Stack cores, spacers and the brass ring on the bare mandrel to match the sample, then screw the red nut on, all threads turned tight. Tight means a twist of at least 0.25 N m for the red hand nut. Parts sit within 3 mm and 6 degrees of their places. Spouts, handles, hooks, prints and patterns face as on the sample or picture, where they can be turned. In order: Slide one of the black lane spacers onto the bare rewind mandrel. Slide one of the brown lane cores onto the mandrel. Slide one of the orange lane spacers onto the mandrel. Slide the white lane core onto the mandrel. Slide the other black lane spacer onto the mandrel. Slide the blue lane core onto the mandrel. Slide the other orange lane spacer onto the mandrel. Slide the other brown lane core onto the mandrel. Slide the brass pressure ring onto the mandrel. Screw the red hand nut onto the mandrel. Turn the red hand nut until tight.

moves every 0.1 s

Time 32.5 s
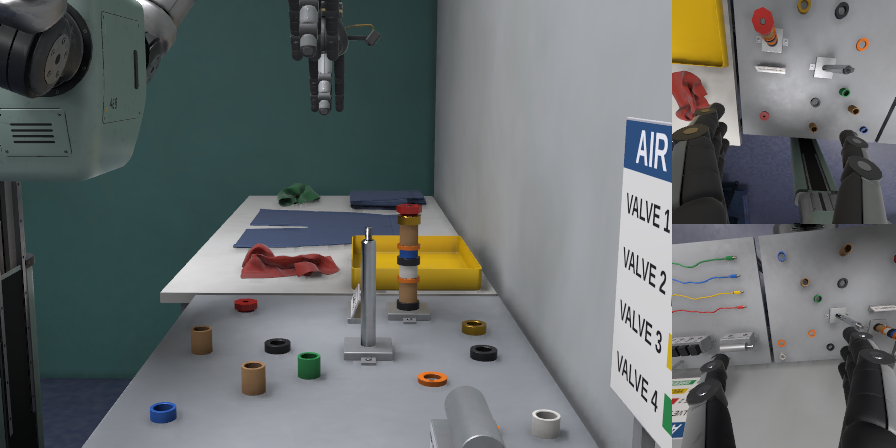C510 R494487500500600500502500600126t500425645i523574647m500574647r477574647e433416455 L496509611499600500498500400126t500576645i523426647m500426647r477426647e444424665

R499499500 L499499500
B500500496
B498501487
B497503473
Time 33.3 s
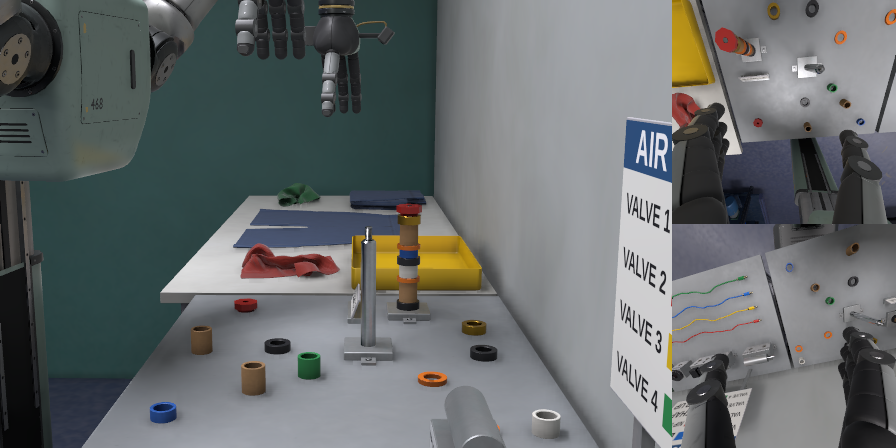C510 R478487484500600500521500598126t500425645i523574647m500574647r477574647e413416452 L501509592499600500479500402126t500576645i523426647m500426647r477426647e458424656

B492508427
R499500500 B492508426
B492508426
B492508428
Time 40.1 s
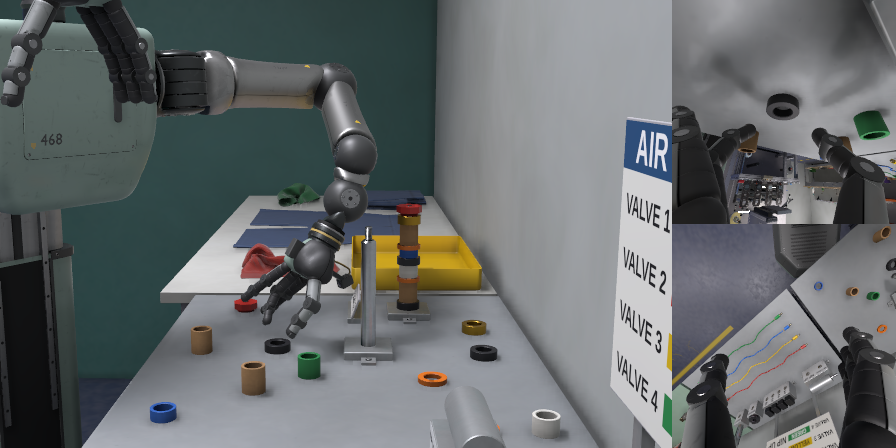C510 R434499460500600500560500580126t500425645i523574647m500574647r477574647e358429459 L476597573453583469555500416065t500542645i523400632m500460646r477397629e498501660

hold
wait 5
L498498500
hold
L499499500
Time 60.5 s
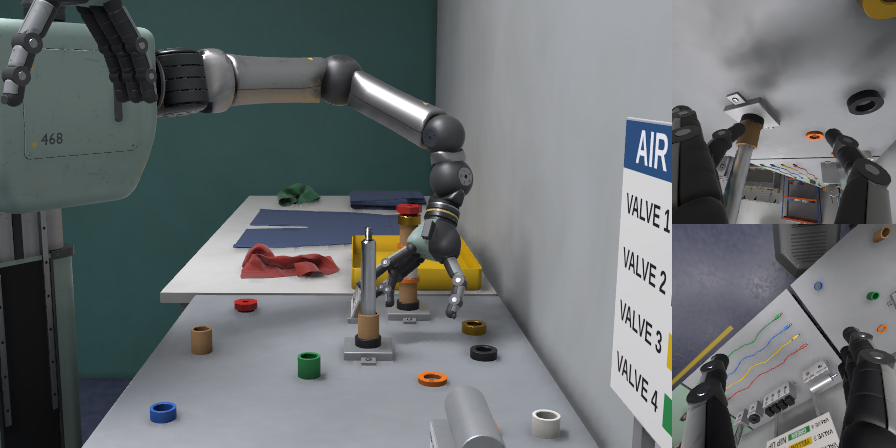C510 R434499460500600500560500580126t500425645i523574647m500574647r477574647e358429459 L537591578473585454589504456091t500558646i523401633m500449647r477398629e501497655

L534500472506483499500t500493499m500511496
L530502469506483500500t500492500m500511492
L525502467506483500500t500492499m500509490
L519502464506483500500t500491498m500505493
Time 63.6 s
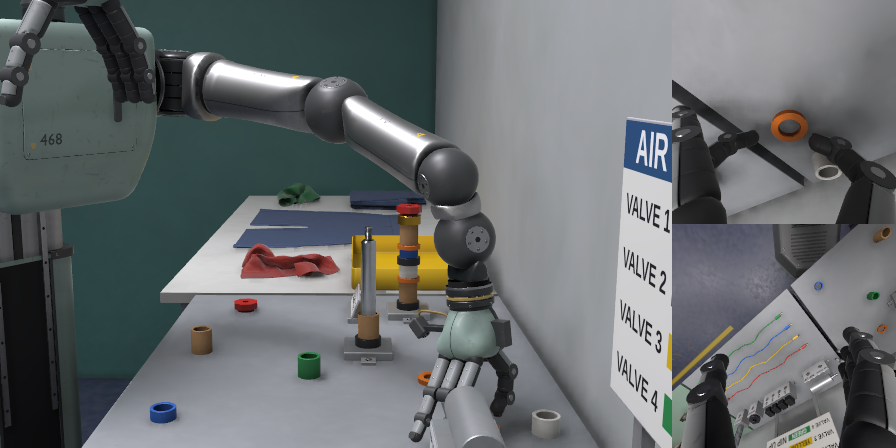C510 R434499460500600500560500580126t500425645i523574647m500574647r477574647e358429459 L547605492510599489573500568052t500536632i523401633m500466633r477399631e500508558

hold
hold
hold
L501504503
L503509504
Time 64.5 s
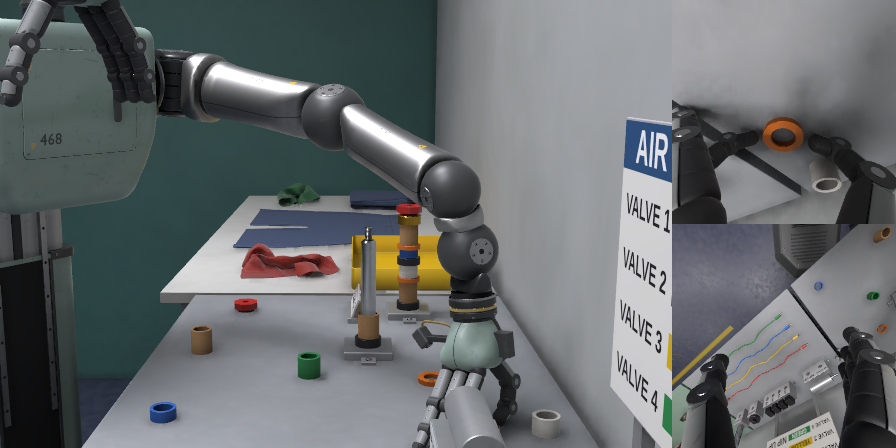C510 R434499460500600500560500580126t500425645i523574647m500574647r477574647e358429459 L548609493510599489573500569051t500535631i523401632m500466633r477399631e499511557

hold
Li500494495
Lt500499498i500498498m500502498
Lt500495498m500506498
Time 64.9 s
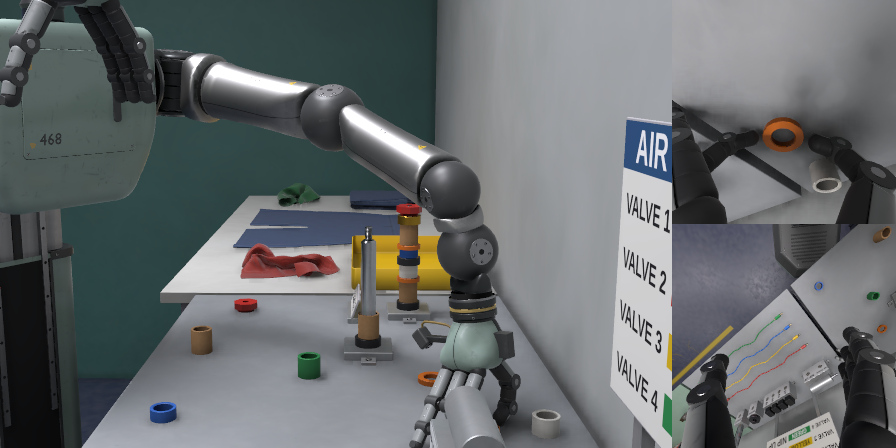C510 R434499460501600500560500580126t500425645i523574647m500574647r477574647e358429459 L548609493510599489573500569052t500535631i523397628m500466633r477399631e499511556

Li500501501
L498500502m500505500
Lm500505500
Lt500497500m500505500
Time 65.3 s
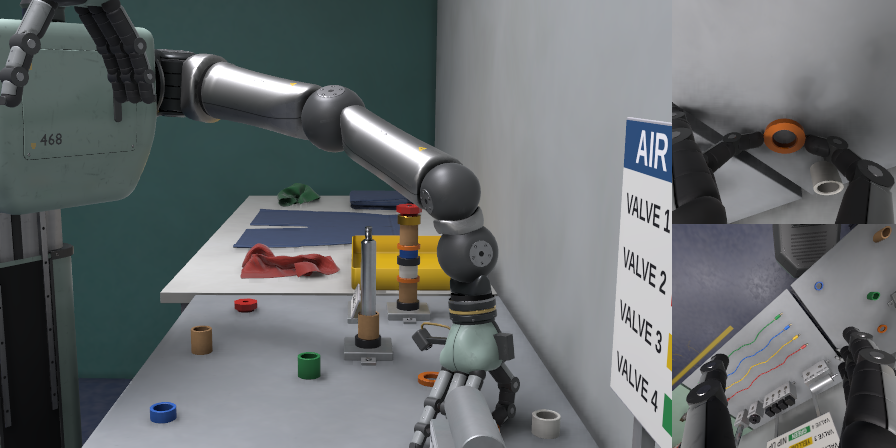C510 R434499460500600500560500580126t500425645i523574647m500574647r477574647e358429459 L548609493510599489573500568041t500531628i523397629m500472631r477399631e499511557

Lm500501500
Lt500496500i500501501m500503499r500499499
Lt500494499i500504504m500506498r500503502
Li500507506r500507505
Li500507506r500508506
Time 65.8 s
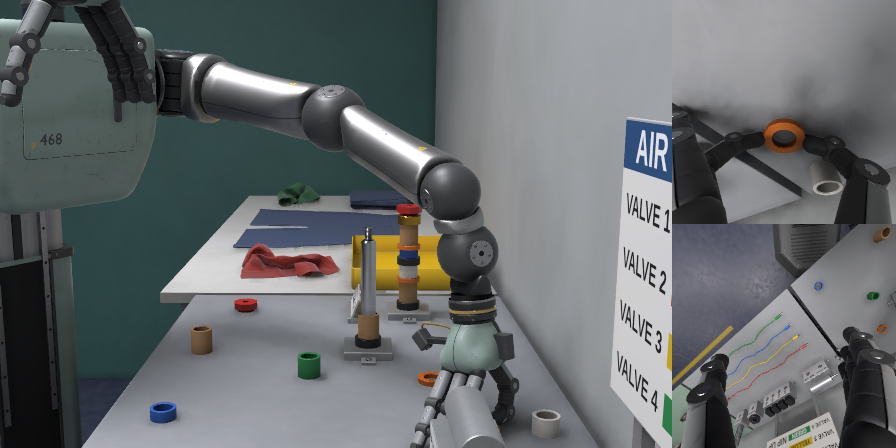C510 R434499460500600500560500580126t500425645i523574647m500574647r477574647e358429459 L548609493510599489573500568038t500528629i523399630m500473631r477404635e499511557

Li500507506r500505504
Li500507506r500502502
Li500508506r500502501
Li500509506
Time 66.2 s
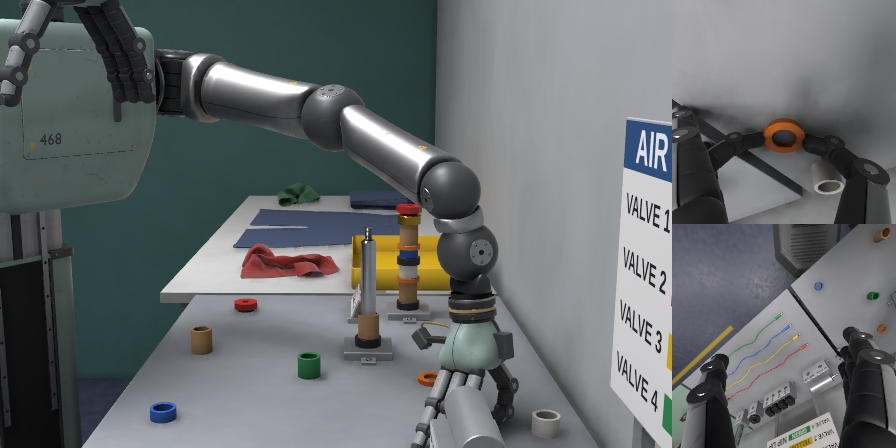C510 R434499460501600500560499580126t500425645i523574647m500574647r477574647e358429459 L548609493509599489573501568038t500528629i523401633m500473631r477409639e499511557

L500500503
L500497503i500506505r500505503
L500493503i500506505r500506504
L500487503500499499500t500496498i500507505r500506503
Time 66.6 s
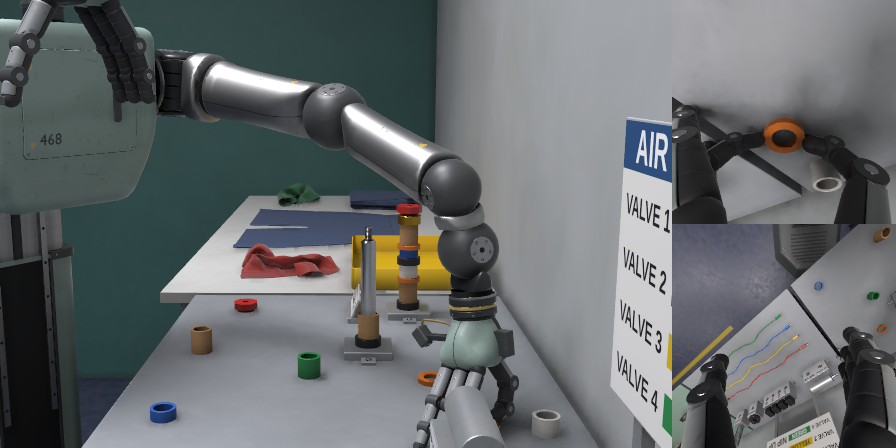C510 R434499460500600500560500580126t500425645i523574647m500574647r477574647e358429459 L548608493509599489573501568038t500528629i523405636m500473631r477413641e500510557

L499479504500497499500
L493471512500495499500i500504503r500502501
L488465523501494500500i500506503m500507498r500504502
L485464534500493500500
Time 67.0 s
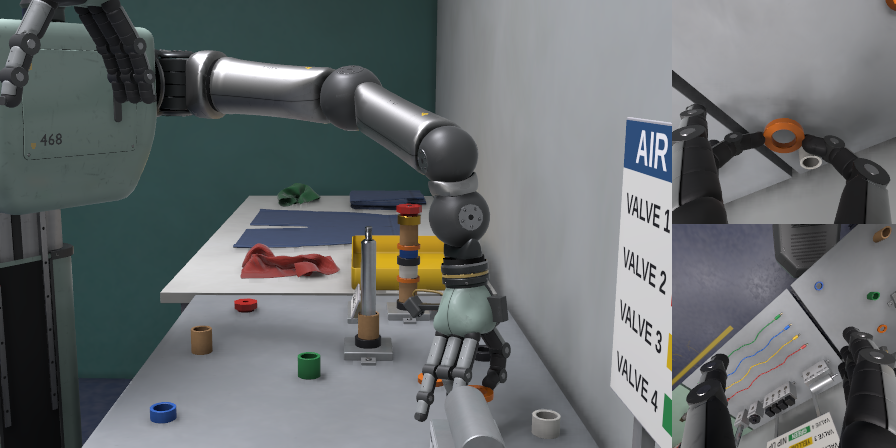C510 R434499460500600500560499580126t500425645i523574647m500574647r477574647e358429459 L546596498511599490568500573038t500528629i523412640m500473631r477417643e507502569

L483466539500492500500i500502501r500503501e519477548
L482467541500492500500i500504502r500502501e513469544
L480468541500493501500i500505502r500502501e508466540
L480469541501493501500e504468539
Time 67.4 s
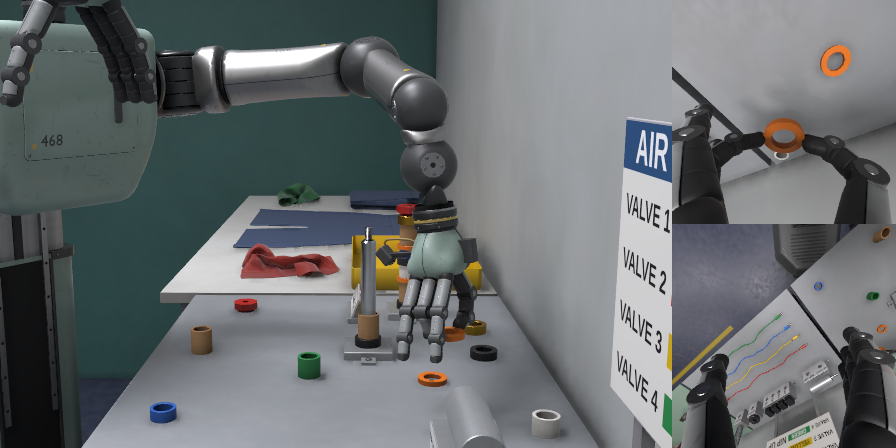C510 R434499460500600500560500580126t500425645i523574647m500574647r477574647e358429459 L538582515513599490559500581038t500528629i523418643m500473631r477421645e514490590

L480469540501493501500e500468536
L480469541501492501500i500503501e497468537
L481468541500492501500e493466536
L481468541500492501500e491470536
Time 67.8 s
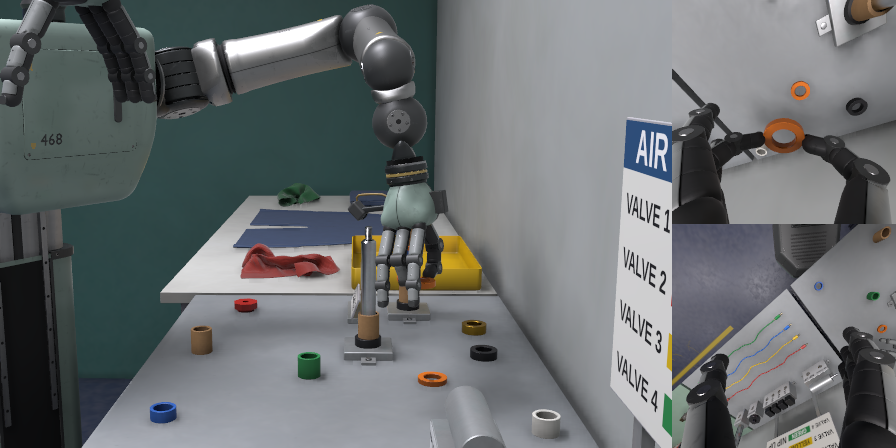C510 R434499460500600500560500580126t500425645i523574647m500574647r477574647e358429459 L530569532514599492550500587038t500528629i523422645m500473631r477422645e513475608

L480469541501493501500e489474536
L480469541501493501500e487476536
L481469541501492500500e485477536
L481471542501492500500e484483537
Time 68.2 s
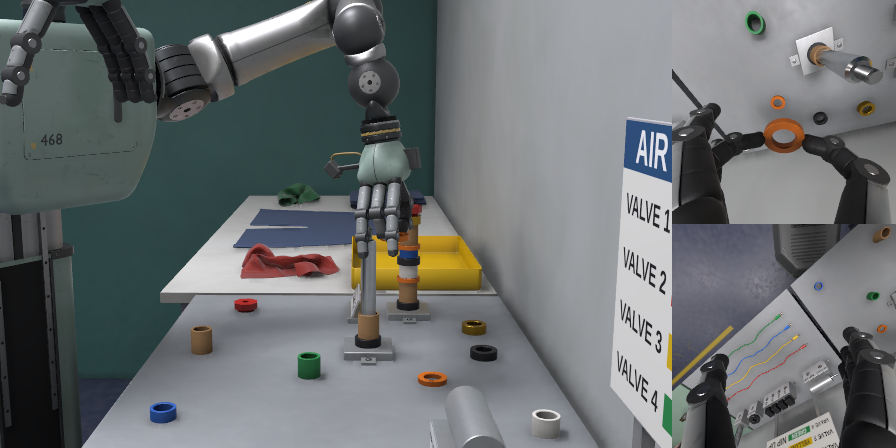C510 R434499460500600500560500580126t500425645i523574647m500574647r477574647e358429459 L522555550514599493539500592038t500528629i523423645m500473631r477422645e507465625

L480476541501493501500e485491537
L482486537501493501500e487497532
L486493531501494500500e488497525
L490498521e491498517
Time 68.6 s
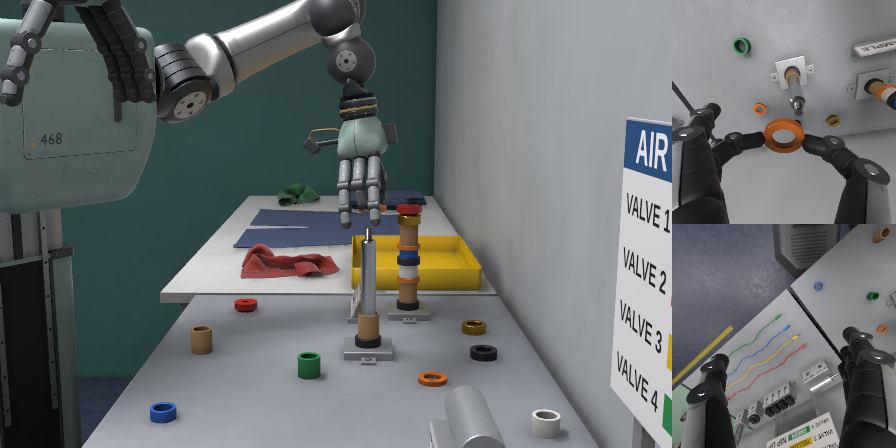C510 R434499461500600500560500580126t500425645i523574647m500574647r477574647e358429459 L514549566515599495530500595038t500528629i523423645m500473631r477422645e501463640

L493499512501498501500e496500509
L496500506e499501503
hold
hold
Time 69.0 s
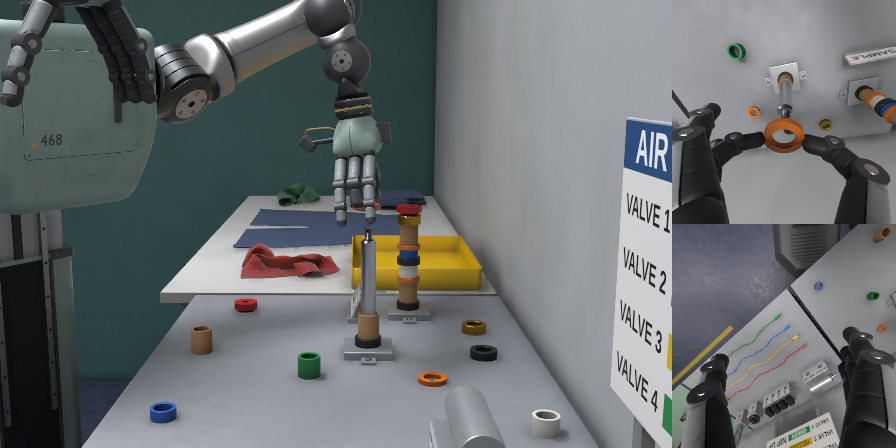C510 R434499460500600500560500580126t500425645i523574647m500574647r477574647e358429459 L513549569514599496528500596038t500528629i523423645m500473631r477422645e500463643

hold
hold
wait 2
L500499498
hold
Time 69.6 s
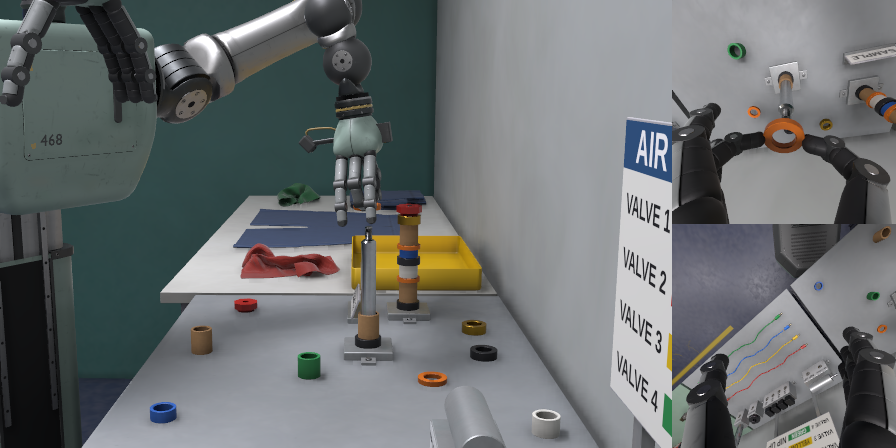C510 R434499460500600500560500580126t500425645i523574647m500574647r477574647e358429459 L513549569514599496529500596038t500528629i523423645m500473631r477422645e500463643

hold
hold
hold
L499506501
L499513502
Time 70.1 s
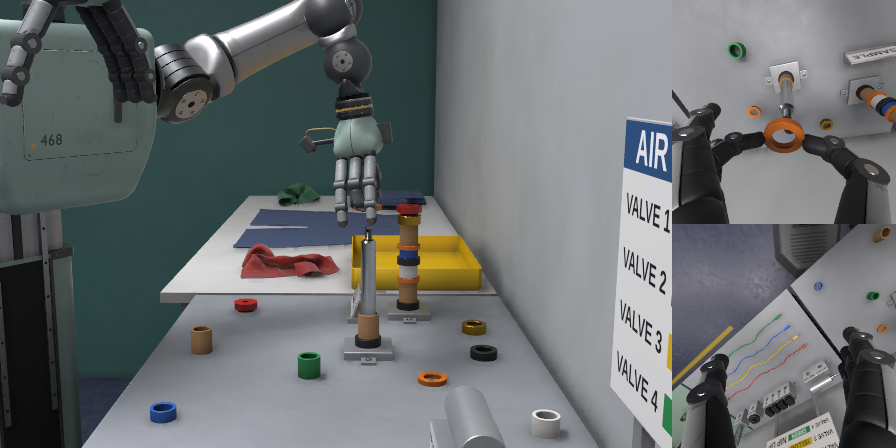C510 R434499460500600500560500580126t500425645i523574647m500574647r477574647e358429459 L513549569514599496529500596038t500528629i523423645m500473631r477422645e500463642

L499518502
L500519502
L499517501
L499515501
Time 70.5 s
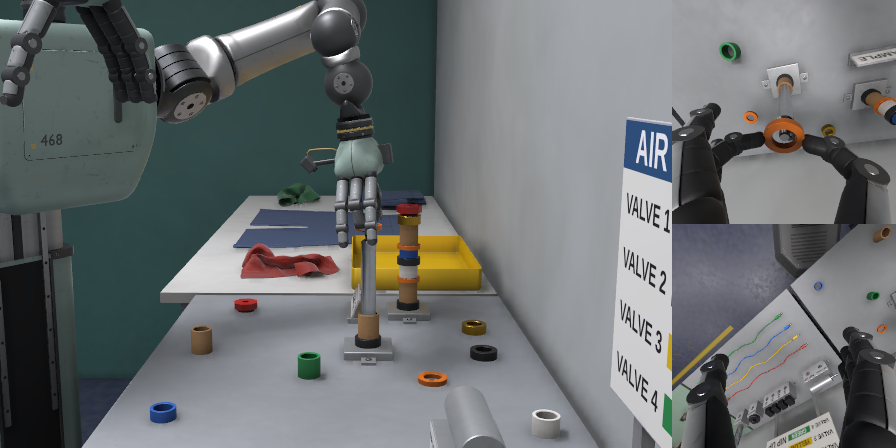C510 R434499460500600500560500580126t500425645i523574647m500574647r477574647e358429459 L513558569514599496528500596038t500528629i523423645m500473631r477422645e502467642

L499514500e504504497
L499514500499500499500e503503497
L499512500498500495500
L499512501497500491500
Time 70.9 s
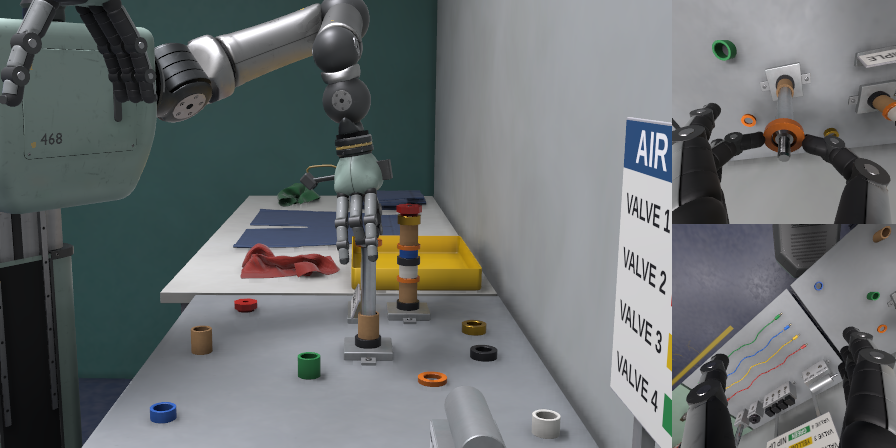C510 R434499460500600500560500580126t500425645i523574647m500574647r477574647e358429459 L513564569517598495528500596038t500528629i523423645m500473631r477422645e503469641

L499510501496500486500
L499508500495500484500
L498506500496500485500
L498505499497501489500e505506493
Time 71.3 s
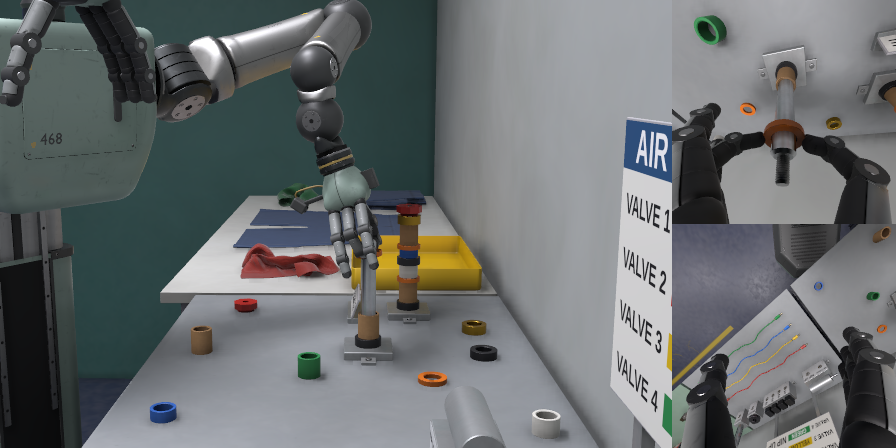C510 R434499461500600500560500580126t500425645i523574647m500574647r477574647e358429459 L514568569537592489528500596038t500528629i523423645m500473631r477422645e504471641

L498504498497501492500e508528499
L499502499498500494500e510545505
L500501501e506536504
Lm500504499e502515501
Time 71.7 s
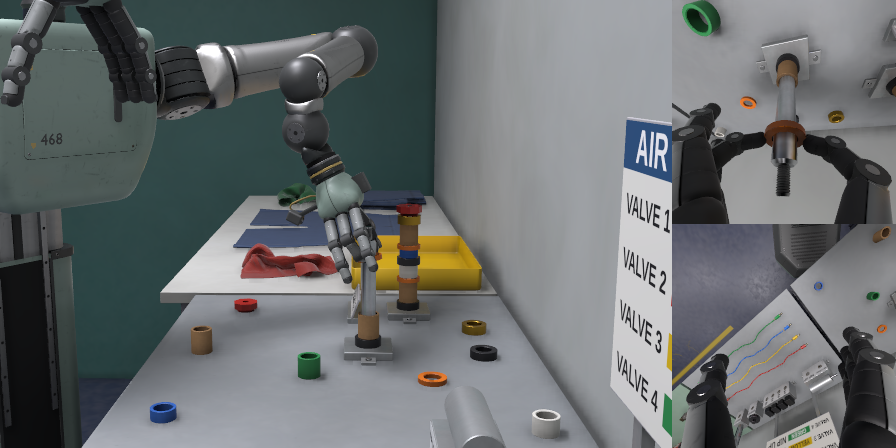C510 R434499461500600500560500580126t500425645i523574647m500574647r477574647e358429459 L514569569545589486529500596037t500529629i523423645m500474630r477422645e507484642

L500499500500500499500t500494498m500505499
hold
hold
hold
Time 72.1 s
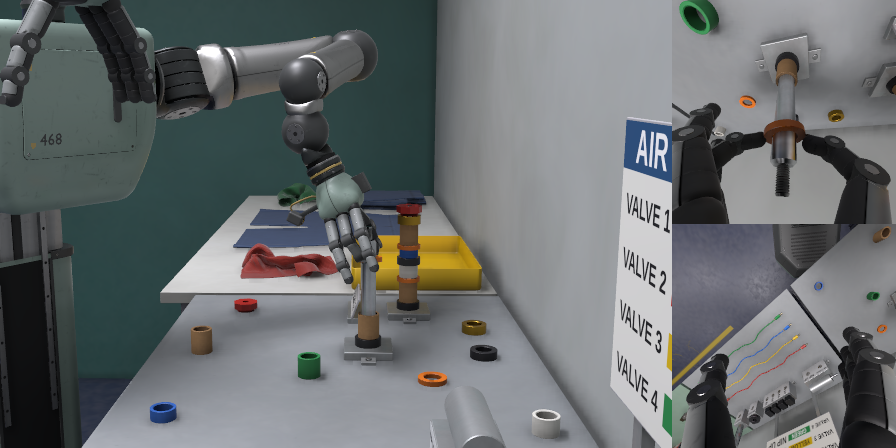C510 R434499460500600500560500580126t500425645i523574647m500574647r477574647e358429459 L514569569545588487529500596037t500528629i523423645m500474631r477422645e507485642

L499500499500495500500e504491487
L499501499499489500500e506482475
L499501499499486499500e507478469
L498501499500484499500e507475461
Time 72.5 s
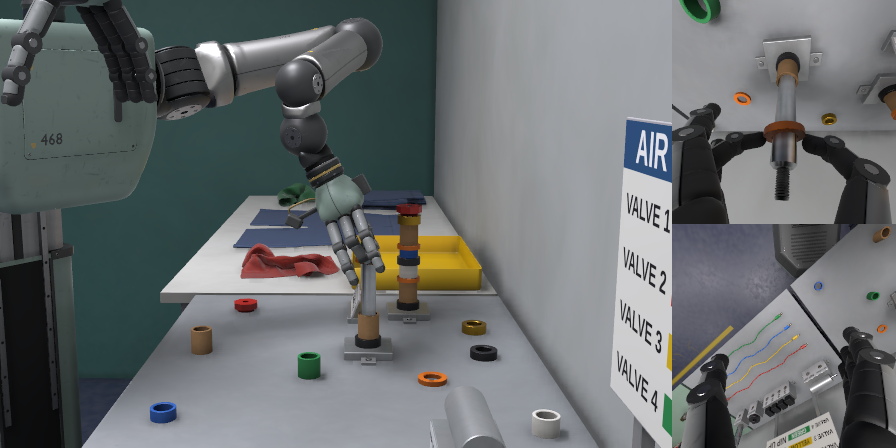C510 R434499461500600500560500580126t500425645i523574647m500574647r477574647e358429459 L514570569547588491519501598037t500528629i523423645m500474631r477422645e509479634

L498503499500483498500e505475453
L498504498500483495500e504475446
L498505498501484493500e501475439
L498505498501485492500e496479434
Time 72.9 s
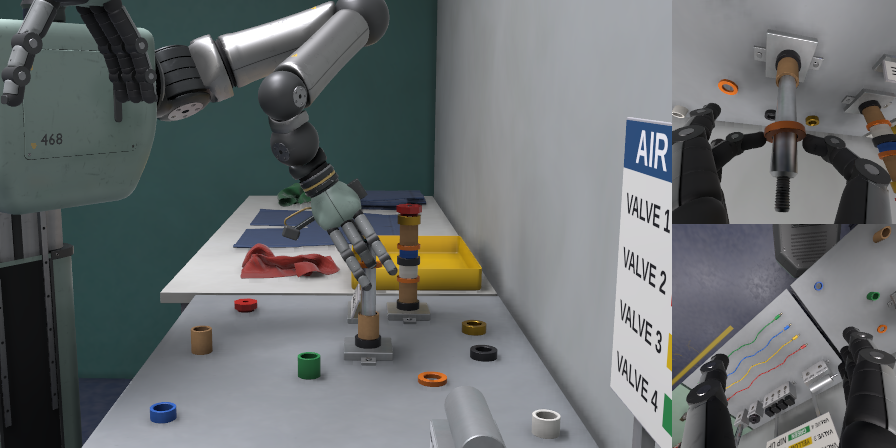C510 R434499461500600500560500580126t500425645i523574647m500574647r477574647e358429459 L514572570553585505491500600037t500528629i523423645m500474631r477422645e511468611

L499505498501485492500e491486434
L499507498501486492500e489490438
L499513498500490494500m500505498e490498450
L499520498e494506466
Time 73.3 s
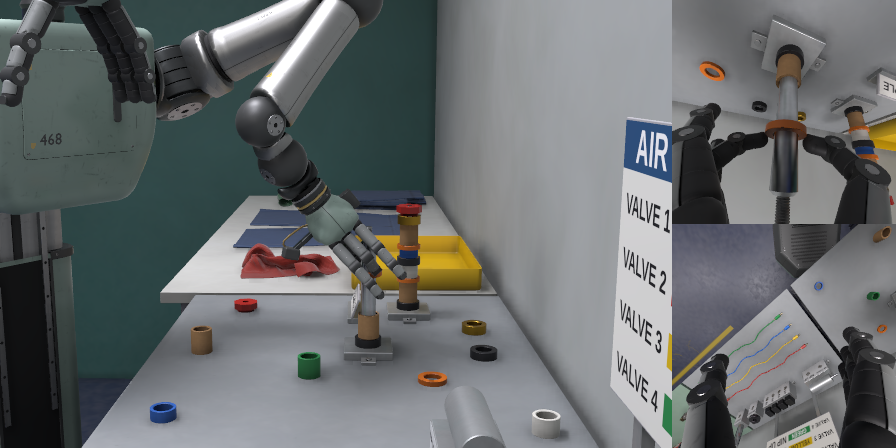C510 R434499460500600500560500580126t500425645i523574647m500574647r477574647e358429459 L515575570560578517472500596036t500529629i523423645m500476631r477422645e506464586

L499525499t500495498e499514477
L499526499500499500500m500504498
L499524499
L499521499t500494498
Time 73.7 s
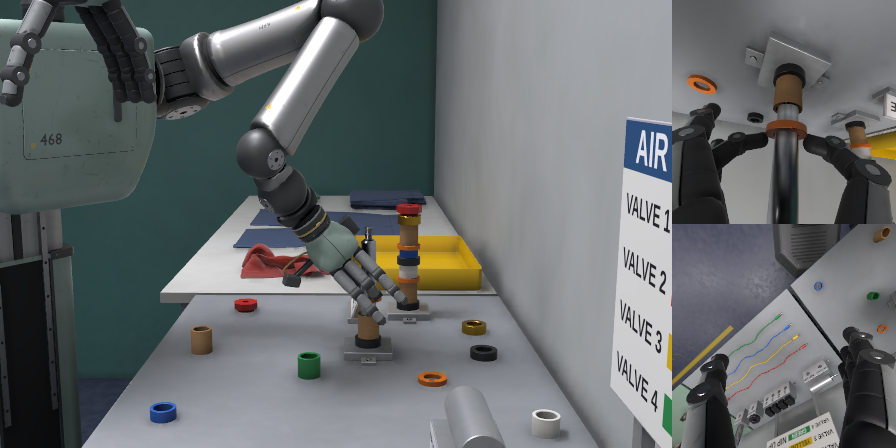C510 R434499460500600500560500580126t500425645i523574647m500574647r477574647e358429459 L515586570561577519470500596036t500529629i523423645m500476630r477422645e507471578

L498516499
L498511499
hold
L499502499
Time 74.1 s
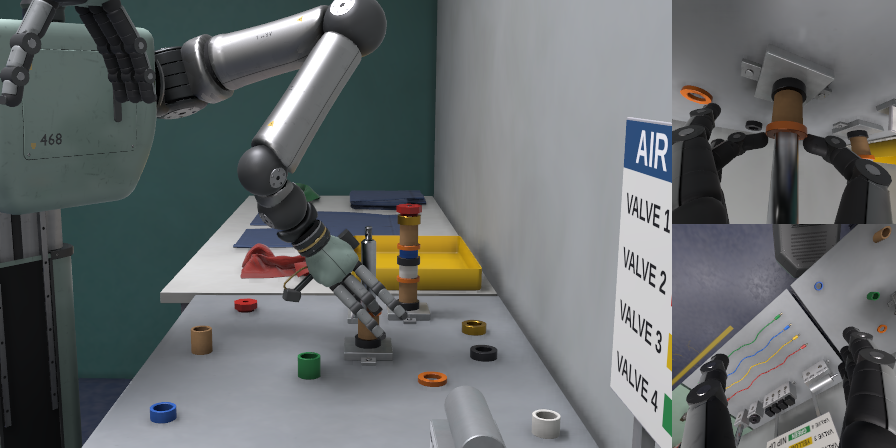C510 R434499460500600500560500580126t500425645i523574647m500574647r477574647e358429459 L515590570561577519471500596036t500529629i523423645m500476630r477422645e507475576

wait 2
Lm500503499
Lt500499504i500496498m500497505r500496498
Lt500514514i500489495m500481515r500488493
Lt500534518i500481490m500461518r500485491
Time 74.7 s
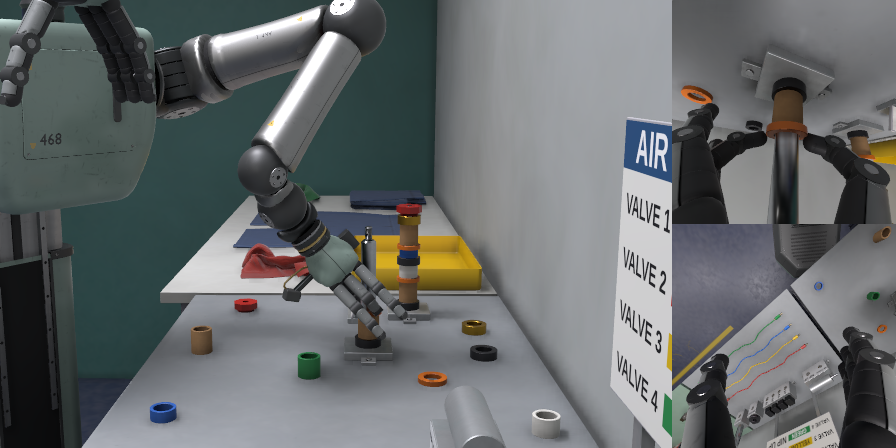C510 R434499460500600500560500580126t500425645i523574647m500574647r477574647e358429459 L515590570561577519471500596037t500529631i523421644m500474633r477420645e507475576

Lt500542512i500485491m500456511r500484490
Lt500530504i500487491r500485489
Li500491492m500485498r500489492
Lt500509498
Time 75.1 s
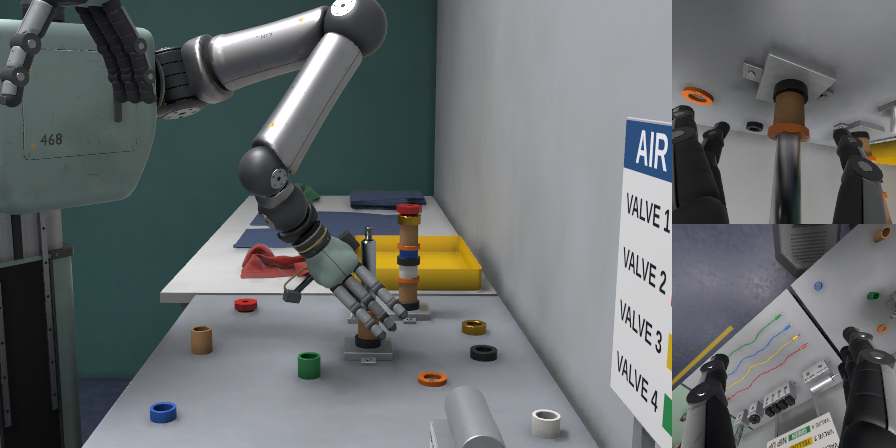C510 R434499460500600500560500580126t500425645i523574647m500574647r477574647e358429459 L515591570560577518471500596125t500570647i523401632m500428647r477400631e507476576

hold
L498499500500501501500t500499499m500501500
L492498498499502504500t500493499m500505500
L486497496498504507500t500490499m500509500
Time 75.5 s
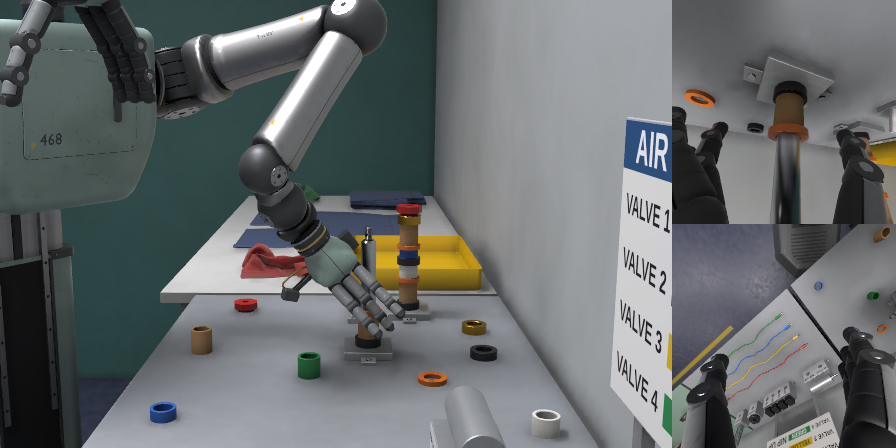C510 R434499460500600500560500580126t500425645i523574647m500574647r477574647e358429459 L513590569559579517472500596125t500571646i523398629m500428647r477398629e508475578

L478496494497506511500t500490499m500510499
L472494490497508514500t500491500m500510500
L474494484497509512500t500493500m500510500e501488519
L479494476498510509500t500494500m500511500
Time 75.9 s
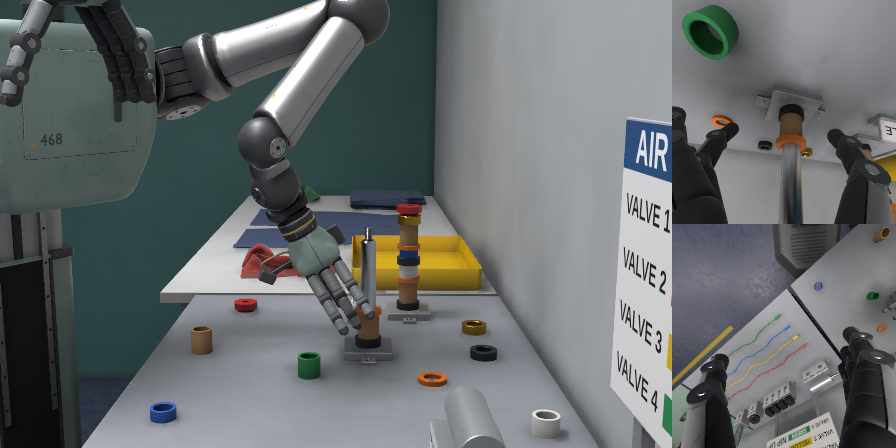C510 R434499461500600500560500580126t500425645i523574647m500574647r477574647e358429459 L503589564545589508483500599102t500560645i523398629m500441647r477398629e509470587

L486494464499512505500t500494500m500511500
L495494454499514500500t500494500m500511500
L510497453499515497500t500493500m500511500
L524498456498516497500t500493500m500512500e506512506
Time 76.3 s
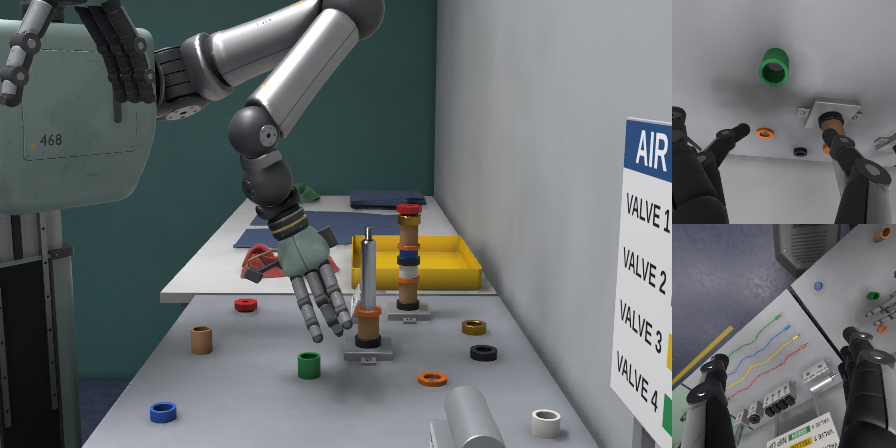C510 R434499460500600500560500580126t500425645i523574647m500574647r477574647e358429459 L501587546544590498503501600082t500554645i523398629m500454647r477398629e507469581

L535499462498515497500t500492500m500505500e514521523
L541501468498514497500t500492500m500505500e515526528
L544502470499514497500t500491500m500504500e513527528
L543502470499514497500t500491500
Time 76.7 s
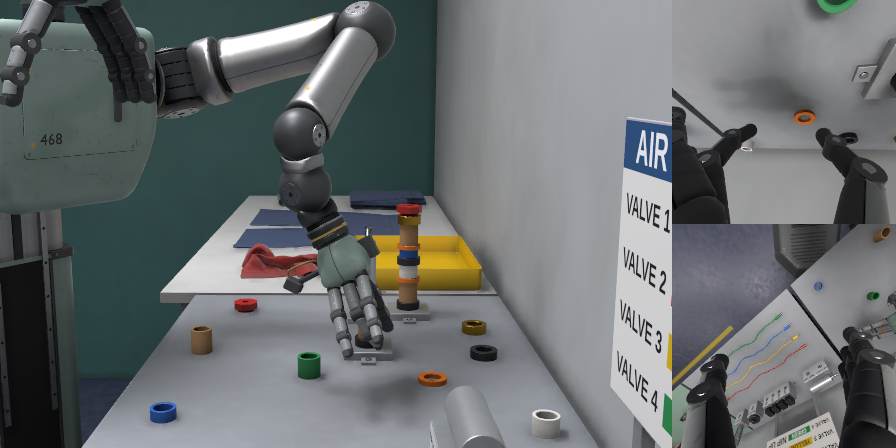C510 R434499460500600500560500580126t500425645i523574647m500574647r477574647e358429459 L518588529546588486525502597066t500546645i523398629m500462647r477398629e512479591

L543502469499515497500t500501500m500501500
L543501468499515497500t500499499i500500501m500508499r500502501e505518511
L542501469498514497500t500499500m500501500r500500499
L542502470498514497500t500496500r500499499
